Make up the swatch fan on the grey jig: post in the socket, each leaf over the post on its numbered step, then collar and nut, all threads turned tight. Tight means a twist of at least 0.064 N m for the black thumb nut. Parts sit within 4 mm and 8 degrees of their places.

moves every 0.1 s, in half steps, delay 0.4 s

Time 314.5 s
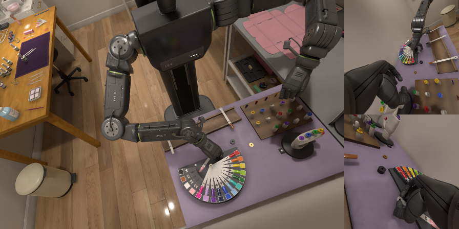C559 R507701310509600504578495437004t515525591i516548592m506537558r492534551l482533547e409649327 L572650344500600500559500581006t514475591i515447592m506464563r492466555l482467550e604608434

R468500510500462500500
R467500508502462500500
R467500506502464500500
R470498505500468500500e488462489
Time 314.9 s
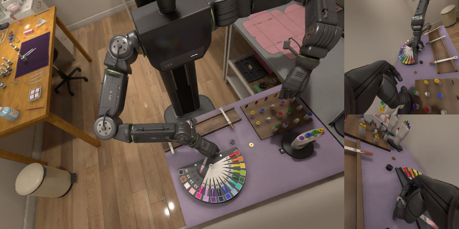C559 R502701313508600505589495455004t515525591i516548592m506537558r492534551l482533547e404644326 L572650344500600500559500581006t514475591i515447592m506464563r492466555l482467550e604608434

R477498502500474500500t500502499i500498499
R485498502500484500500t500501500i500499500
Rt500499500i500501500
Rt500498500i500502500
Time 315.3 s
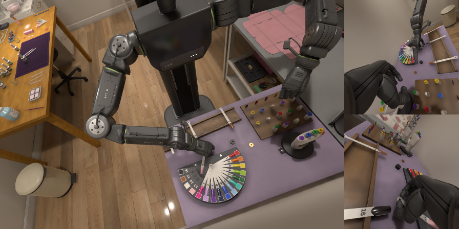C559 R496701314506600508598495479004t515525591i516548592m506537558r492534551l482533547e399636324 L572650344500600500559500581006t514475591i515447592m506464563r492466555l482467550e604608434

Rt500497500i500503500
Rt499494501i499509500m500500502r500500502l500500501
Rt499497500m500500503
Rt500499499i499505499l500500501
